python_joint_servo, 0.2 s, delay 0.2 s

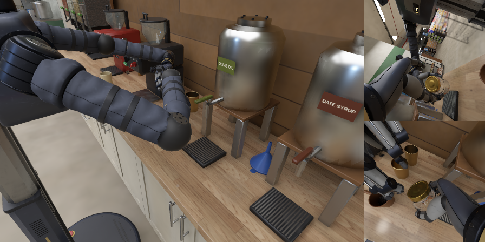R joints 54 39 -69 105 50 -67 69, 521 -80 1067, -22 33 -92, 97 3 -23, 58, tips 16 12 124, 21 84 125, 4 86 125, -13 87 122, -28 82 109. L joints 73 13 -90 40 -23 96 40, 538 -4 1143, -14 -72 -68, 79 33 -51, 85, tips 15 3 125, 24 -97 125, 6 -97 125, -10 -40 66, -22 -39 60. Torso joints 905. Camera 67 -764 1557, 49 67 -55, 81 -59 0
right.servo_j([0.944, 0.689, -1.206, 1.834, 0.869, -1.162, 1.204])
right.gripper.move(0.058)
right.move_thumb(0.016, 0.012, 0.124)
right.move_index(0.021, 0.084, 0.125)
right.move_middle(0.004, 0.086, 0.125)
right.move_ring(-0.013, 0.087, 0.122)
right.move_little(-0.028, 0.082, 0.109)
left.servo_j([1.282, 0.234, -1.578, 0.696, -0.397, 1.672, 0.699])
left.gripper.move(0.085)
left.move_thumb(0.015, 0.003, 0.125)
left.move_index(0.024, -0.097, 0.125)
left.move_middle(0.006, -0.097, 0.125)
left.move_ring(-0.010, -0.040, 0.066)
left.move_little(-0.022, -0.039, 0.060)
torso.move(0.905)

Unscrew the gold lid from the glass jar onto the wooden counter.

right.servo_j([0.944, 0.691, -1.205, 1.836, 0.869, -1.161, 1.204])
right.gripper.move(0.043)
right.move_thumb(0.016, 0.055, 0.111)
right.move_index(0.020, 0.059, 0.121)
right.move_middle(0.005, 0.073, 0.123)
right.move_ring(-0.012, 0.081, 0.122)
right.move_little(-0.026, 0.079, 0.109)
left.servo_j([1.282, 0.187, -1.589, 0.653, -0.412, 1.673, 0.703])
left.gripper.move(0.077)
left.move_thumb(0.015, 0.000, 0.125)
left.move_index(0.024, -0.092, 0.125)
left.move_middle(0.006, -0.092, 0.125)
left.move_ring(-0.010, -0.040, 0.065)
left.move_little(-0.021, -0.039, 0.059)
